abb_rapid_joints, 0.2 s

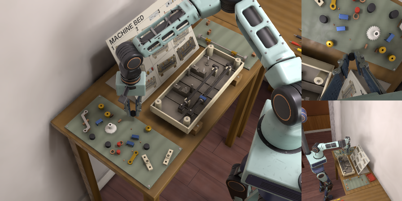R joints 46 70 69 104 -74 66 118, 523 6 56, 1 0 -100, 92 39 1, 19. Torso joints 441. Base. Camera 160 663 1093, 25 -56 -79, -92 -40 -1
MoveAbsJ [46.1,69.9,69.2,104.0,-74.2,65.6,117.8], vmax, fine, tool0;
g_MoveTo 18.8;
Set_torso [440.9];
Set_base [0.0,0.0,0.0];

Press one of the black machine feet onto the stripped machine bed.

MoveAbsJ [51.2,65.9,73.4,107.0,-70.4,68.1,115.5], vmax, fine, tool0;
g_MoveTo 0.3;
Set_base [-0.2,-0.2,0.0];
